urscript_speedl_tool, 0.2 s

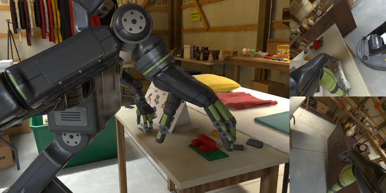R 81 185 439, 0 100 0, 99 0 -17, 96, tips 15 -12 123, 21 106 124, 4 106 125, -13 107 122, -28 104 102. L -20 474 1303, 1 100 0, -47 0 88, 96, tips 15 12 123, 23 -101 126, 7 -106 125, -10 -40 66, -21 -39 59. Base. Camera 496, -1 23 97, 100 3 0

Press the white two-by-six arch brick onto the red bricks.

speedl(in_tool([0.000, 0.000, 0.000, 0.00, 0.00, 0.00]), a=5) # right
rq_move(0) # right
set_thumb([0.000, 0.000, 0.000]) # right
set_index([0.000, 0.000, 0.000]) # right
set_middle([0.000, 0.000, 0.000]) # right
set_ring([0.000, 0.000, 0.000]) # right
set_little([0.000, 0.000, 0.000]) # right
speedl(in_tool([0.000, 0.000, 0.000, 0.00, 0.00, 0.00]), a=5) # left
rq_move(2) # left
set_thumb([0.000, 0.000, 0.000]) # left
set_index([0.000, 0.000, 0.000]) # left
set_middle([0.000, 0.000, 0.000]) # left
set_ring([0.000, 0.000, 0.000]) # left
set_little([0.000, 0.000, 0.000]) # left
set_base([0.000, 0.000, 0.00])
